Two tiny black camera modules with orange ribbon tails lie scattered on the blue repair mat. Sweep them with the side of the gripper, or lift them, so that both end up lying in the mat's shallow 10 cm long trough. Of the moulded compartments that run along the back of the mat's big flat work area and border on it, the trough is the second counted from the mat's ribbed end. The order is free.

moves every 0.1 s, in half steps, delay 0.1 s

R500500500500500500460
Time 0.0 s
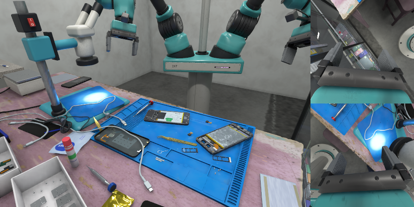C528 R464533427486592464411473464094 L617538391465586462487536592094

R507506492500504500460
R516514482500508500460
R528524468502514499462
R538530455500518500500
R548538444498522501500
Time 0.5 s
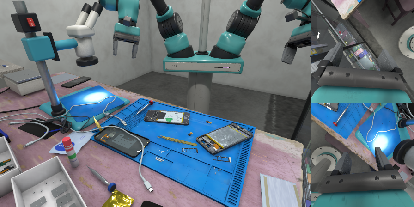C528 R468536423484592465408473472059 L617538391465586462487536592094

R496498501500500500500
hold
R497500500
hold
L500500500
R503498500
R508496504
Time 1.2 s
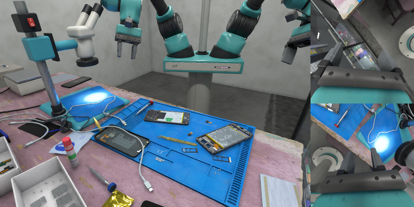C528 R469536422484593466408473471044 L617538391465586462487536592094

R512494508
R512494508
L500500500
hold
hold
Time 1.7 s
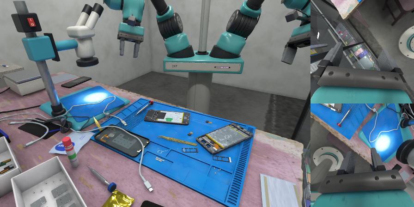C528 R471535424484593466408473471044 L617538391465586462487536592094

hold
R505490516
R513482536500502500500
R531480552500506500500
R548486554500510500500
R558498531500516500500
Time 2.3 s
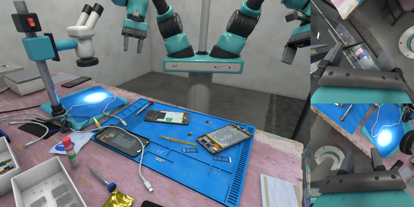C528 R476532432483592466407473474044 L617538391465586462487536592094

R560514498498522501500
R558526470495524504500
R554530449488524504500
R552532433485524504500
R552534421482524504500
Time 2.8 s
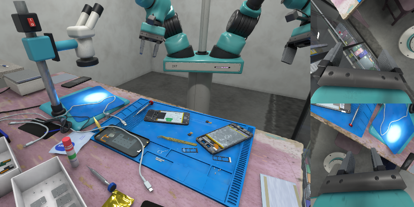C528 R491537426474590465405470495044 L617538391465586462487536592094

R552534418480524503500
R555532415477522500500
R555532415476520499500
R557532414474518500500
R559532417473516498500
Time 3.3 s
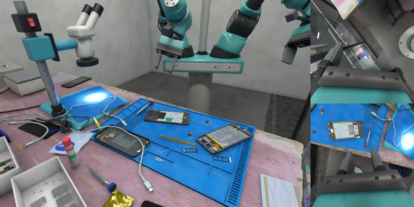C528 R506546403465581454407471521044 L617538391465586462487536592094

R564534419473516495500
R565534421472514494500
R567534424472512494500
R570536427471512492500
R568538431473512491500
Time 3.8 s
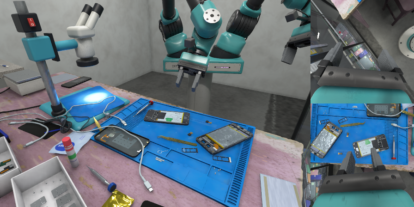C528 R524555381461570440410483539044 L617538391465586462487536592094

R563536438474510490500
R554534449477506490500
R541530465482504494500
R524524479489502496500
R511514489
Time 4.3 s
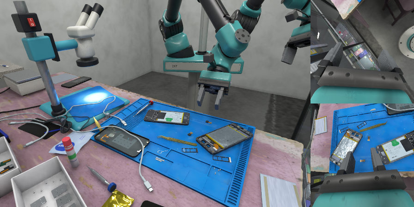C528 R538565368461560430412499548044 L617538391465586462487536592094

hold
hold
hold
R496512501500502500474
R493526501
R493534501500502500500
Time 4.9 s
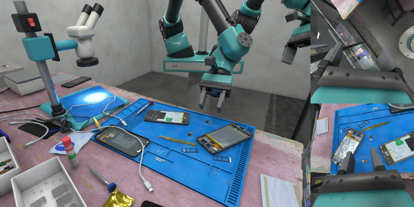C528 R539566367461559429412500548041 L617538391465586462487536592094

R494534499
R497530500500502500500
R498522501
R500514500
R500510500
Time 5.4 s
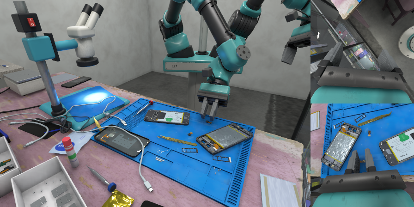C528 R537575367460559430413500549018 L617538391465586462487536592094

R500506500
hold
hold
R500500500500500500490
hold
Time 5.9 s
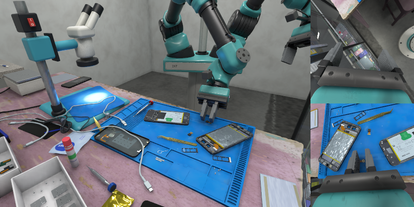C528 R537576367460559430413500549018 L617538391465586462487536592094

hold
hold
hold
R500500500500500500497
hold
hold
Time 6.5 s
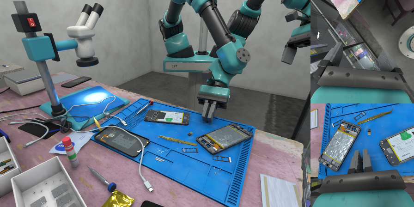C528 R537576367460559430413500549008 L617538391465586462487536592094

R500490500
R499476498
R487468487
R473468473500502500500
R456474451
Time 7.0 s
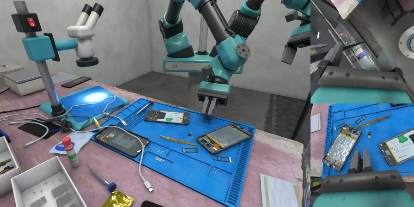C528 R537572366460559430413500549007 L617538391465586462487536592094

R445482431501504502500
R441492422501504502500
R442496421498502501500
R443498418497502500500
R447498420496502501500
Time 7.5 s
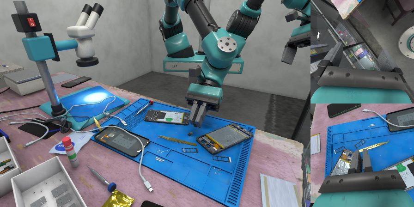C528 R522568348457559431415499552007 L617538391465586462487536592094

R453502425
R462506436496500501500
R473510453
R485514471
R496510485498498501500
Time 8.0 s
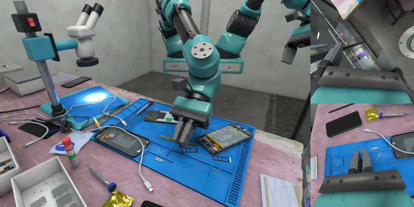C528 R510569330456557430416500554007 L617538391465586462487536592094

hold
hold
hold
R498514501
R496524501500502500500
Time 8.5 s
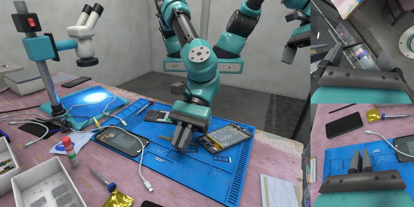C528 R509570328456556430415500553007 L617538391465586462487536592094

R496526501
R498518501
R500516500
R500510500
R500506500
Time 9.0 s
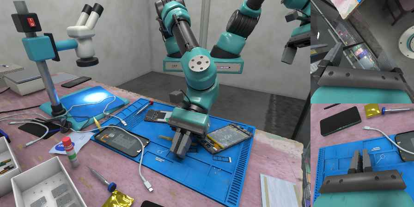C528 R509575328455556430416500554007 L617538391465586462487536592094

R500502500500500500507
hold
hold
hold
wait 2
R500490500
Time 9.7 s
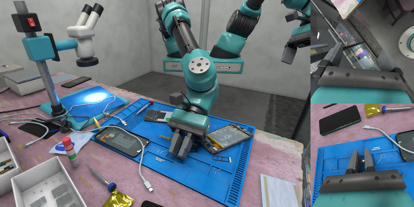C528 R509576328455556430416500554014 L617538391465586462487536592094

R502478503
R508464514502504499500
R517462528502510499529
R527464553502516499500
R536474574503522498500
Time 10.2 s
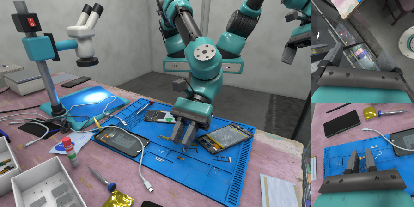C528 R511569333452557433418500558024 L617538391465586462487536592094

R532482576502522499500
R527492570500520500500
R518502552500514500500
R512510534501508502500
R505510516
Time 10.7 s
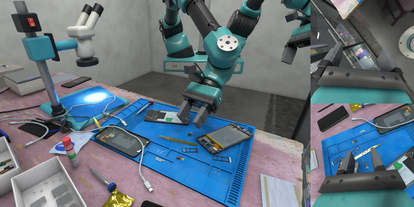C528 R519566350443557441429501570043 L617538391465586462487536592094

R504504505500502500500
hold
hold
R500512500500500500474
R499522498
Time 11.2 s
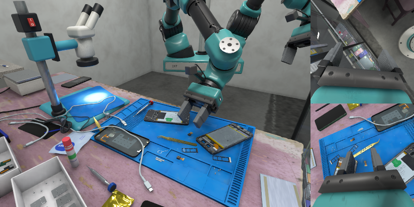C528 R519567351442557442430500571043 L617538391465586462487536592094

R499530498
R500532500500502500500
R500528500
R500520500
R500516500
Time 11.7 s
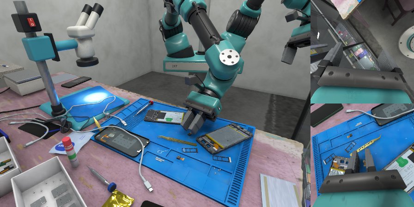C528 R519574351441557443430500572017 L617538391465586462487536592094

R500512500
hold
R500502500
R500502500500500500490
hold
hold
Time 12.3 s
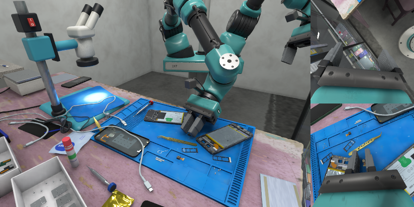C528 R519576351441557443430500572017 L617538391465586462487536592094

hold
hold
hold
R500490500500500500497
R499478498500498500500
R498466481502496499500
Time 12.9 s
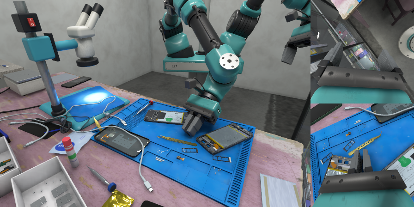C528 R519576351441557443430500572008 L617538391465586462487536592094

R498464458502492499500
R496472424502484499500
R494486403502478499500
R495494400500478500500
R497498416497478502500
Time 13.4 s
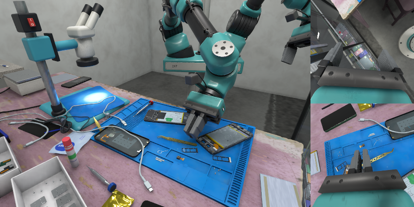C528 R518568336448559437423500564008 L617538391465586462487536592094

R498508440495482504500
R500516462496488501500
R501514482
R498504494498498501500
hold
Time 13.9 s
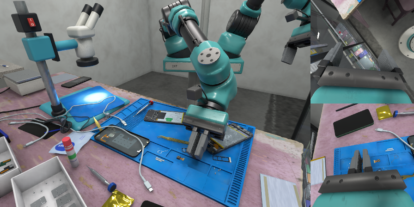C528 R517570321456557430415500553008 L617538391465586462487536592094

hold
R500512500
R500524500499502498500
R500526500
R500518500
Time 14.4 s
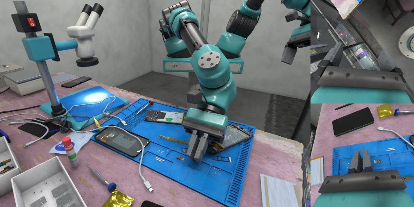C528 R517573321456556430415500553008 L617538391465586462487536592094

R500514500
R500510500
hold
R500502500500500500507
hold
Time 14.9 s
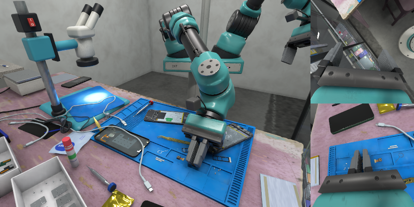C528 R517576321456556430416500554008 L617538391465586462487536592094

hold
hold
hold
hold
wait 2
R500490500
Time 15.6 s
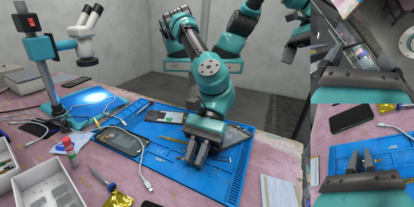C528 R517576321456556430416500554015 L617538391465586462487536592094

R500476500
R500460503
R502450509500500500540
R501434524502500499540
R502426542504500499540
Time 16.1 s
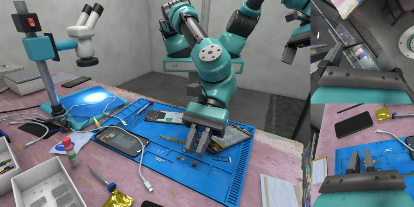C528 R518567323456556430415501553020 L617538391465586462487536592094

R503426556506500498540
R504434566506500498540
R500442571503500498540
R498448575503500498540
R499460572506500498534
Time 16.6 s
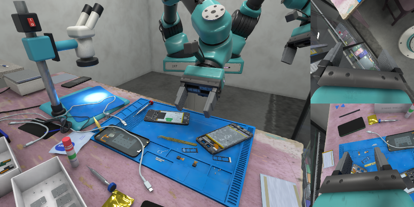C528 R518549340457559431415500553065 L616538391465586462487536592094

R498468565
R498478550
R499486534
R499494518
R499498506502500499500
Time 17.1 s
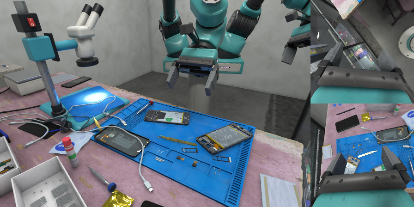C528 R518542353458561433415500553094 L617538391465586462487536592094

R500500500
hold
hold
hold
hold
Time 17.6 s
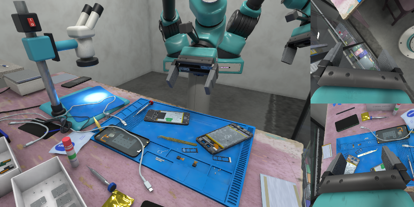C528 R518542354458561433415500553094 L617538391465586462487536592094

hold
hold
hold
hold
hold
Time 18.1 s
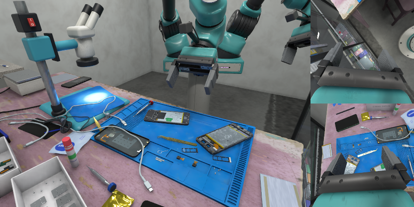C528 R518542354458561433415500553094 L617538391465586462487536592094

done
